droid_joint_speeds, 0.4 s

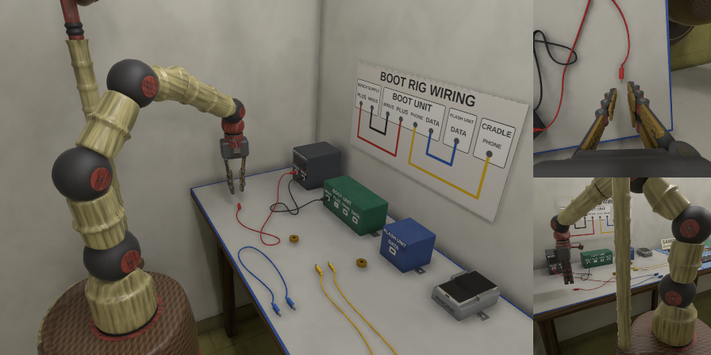R joints -61 -5 43 81 0 61 -43, 290 467 895, 0 0 -100, -97 -24 0, 22. Torso joints 33. Base. Camera 413 -717 1529, -1 89 -45, 100 0 -2

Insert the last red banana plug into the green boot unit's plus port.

[0.00, -0.01, 0.02, 0.03, 0.00, -0.03, -0.01, 0.83, 0.000, 0.000, 0.000, 0.000]
